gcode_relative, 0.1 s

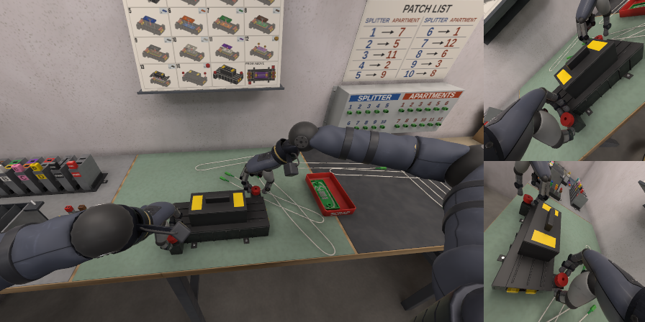R 508 -220 72, -1 0 -100, 59 81 -1, 31, tips 15 23 124, 24 70 125, 6 70 126, -9 39 64, -21 39 58. L 436 40 72, 0 -1 -100, -91 42 0, 32, tips 16 -23 124, 23 -70 125, 6 -71 126, -10 -40 65, -22 -39 59. Base. Head -20 39. Camera 130 -30 518, 73 -27 -62, -35 -94 0

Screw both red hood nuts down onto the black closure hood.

T1 G91 G1 X0.7 Y-0.9 Z0.6 A-0.4 B0.0 C10.2 S25.4
T1 M100 (thumb) 0.0 4.0 0.0
T1 M100 (index) 0.0 -4.9 0.0
T1 M100 (middle) 0.0 -4.0 0.0
T2 G91 G1 X-0.3 Y-0.5 Z-0.7 A0.0 B0.3 C10.0 S26.1
T2 M100 (thumb) -0.8 -4.2 0.0
T2 M100 (index) 0.0 4.0 0.0
T2 M100 (middle) 0.0 4.0 0.0
